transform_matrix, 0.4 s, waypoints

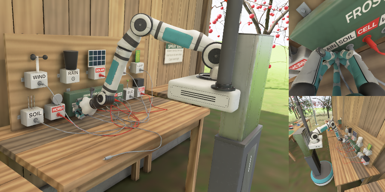R 738 227 56, 88 1 -47, -46 -11 -88, 11, tips 0 -12 141, 13 -2 146, 8 11 143, -9 12 143, -13 -2 147. Base. Camera -370 1099 514, 58 -78 -25, -79 -60 6
matrix: 0.062 -0.463 0.884 0.738 -0.994 -0.106 0.014 0.227 0.087 -0.880 -0.467 0.056; gripper: 0.011; thumb: 0.000 -0.012 0.141; index: 0.013 -0.002 0.146; middle: 0.008 0.011 0.143; ring: -0.009 0.012 0.143; little: -0.013 -0.002 0.147
base: 0.000 0.000 0.000

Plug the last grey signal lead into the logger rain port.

matrix: 0.076 -0.487 0.870 0.701 -0.992 -0.126 0.016 0.227 0.102 -0.864 -0.493 0.066; gripper: 0.014; thumb: 0.000 -0.015 0.141; index: 0.013 -0.002 0.145; middle: 0.009 0.011 0.142; ring: -0.009 0.012 0.142; little: -0.014 -0.002 0.146
